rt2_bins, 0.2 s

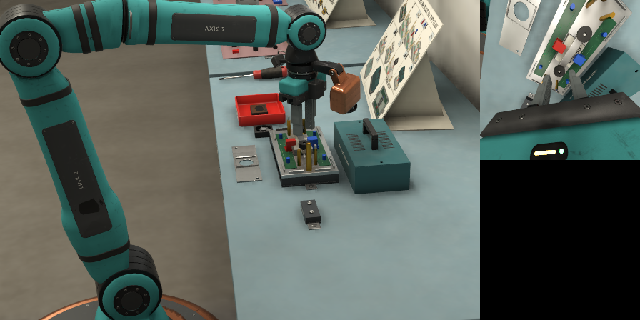R 482 -70 103, 0 1 -100, 91 41 0, 34. Base. Camera -269 -1447 782, 36 83 -43, 91 -42 -5

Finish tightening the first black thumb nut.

0 127 127 126 128 128 128 176 128 128 128
